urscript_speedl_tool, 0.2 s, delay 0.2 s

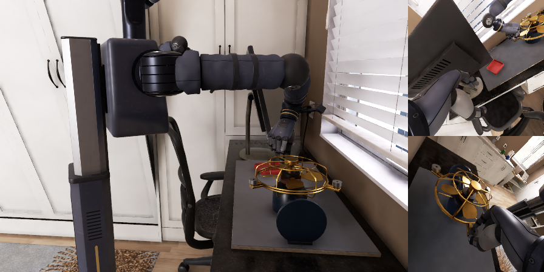R 274 311 959, -1 100 0, -61 -1 -79, 10, tips 16 29 124, 15 63 126, 7 45 63, -10 43 55, -22 42 51. L -4 94 1289, -1 100 1, -100 -1 9, 56, tips 15 -11 124, 23 -83 125, 7 -82 125, -10 -40 66, -21 -39 60. Base. Camera 454, 0 23 97, 100 2 0

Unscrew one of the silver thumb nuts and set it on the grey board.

speedl(in_tool([-0.002, 0.000, 0.000, 0.02, 0.00, 0.60]), a=5) # right
rq_move(221) # right
set_thumb([0.007, -0.016, 0.000]) # right
set_index([0.001, 0.018, 0.001]) # right
set_middle([0.000, 0.000, 0.000]) # right
set_ring([0.000, 0.000, 0.000]) # right
set_little([0.000, 0.000, 0.000]) # right
speedl(in_tool([0.000, 0.000, 0.000, 0.00, 0.00, 0.00]), a=5) # left
rq_move(105) # left
set_thumb([0.000, 0.000, 0.000]) # left
set_index([0.000, 0.000, 0.000]) # left
set_middle([0.000, 0.000, 0.000]) # left
set_ring([0.000, 0.000, 0.000]) # left
set_little([0.000, 0.000, 0.000]) # left
set_base([0.000, 0.000, 0.00])
